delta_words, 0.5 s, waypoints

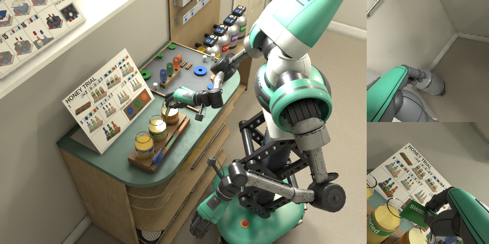R -51 1082 1054, -41 87 27, -82 -48 31, 0, tips 19 57 118, 22 68 127, 4 71 126, -9 33 68, -20 34 62. L 71 1113 551, 1 100 -1, 79 0 61, 96, tips 15 12 123, 21 -106 124, 4 -106 125, -12 -107 122, -28 -104 102. Base. Camera 2083, 0 74 67, 100 1 0

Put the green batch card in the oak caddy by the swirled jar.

R right 8 down 88 near 48 tipaway 1 ccw 1 tipleft 1 open 1t501505497i499493498m500498500r499500500l501500500 L near 1 tipaway 0 B500500500
